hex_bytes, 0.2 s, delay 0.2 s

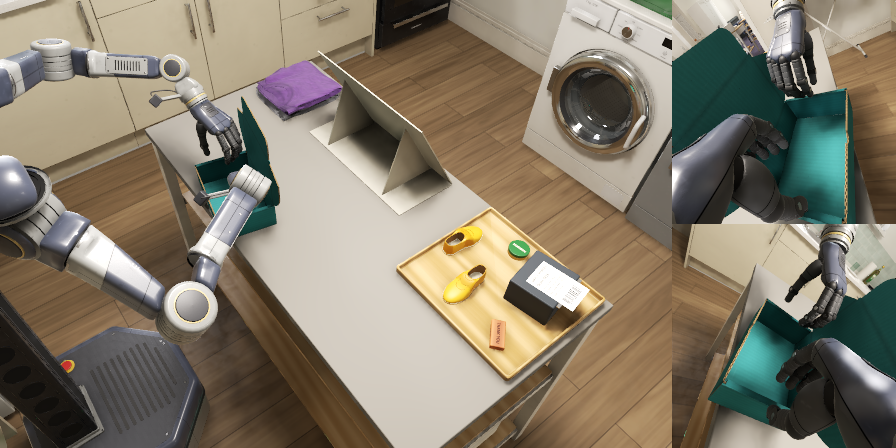R -234 1009 924, -3 99 10, -31 -11 95, 29, tips 15 25 124, 21 69 125, 4 68 125, -13 69 122, -27 71 109. L -313 994 1089, 3 98 -20, -83 14 54, 62, tips 16 -8 125, 21 -85 126, 4 -85 126, -13 -86 121, -27 -88 109. Base. Camera 1111, 0 76 65, 100 0 0

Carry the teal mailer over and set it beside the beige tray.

7FE7FE8098007F5803B3D8008008008008008008008008008008008008008008007958AE84A7B97A4A975AC800800800800800800800800800800800800800800800800800800
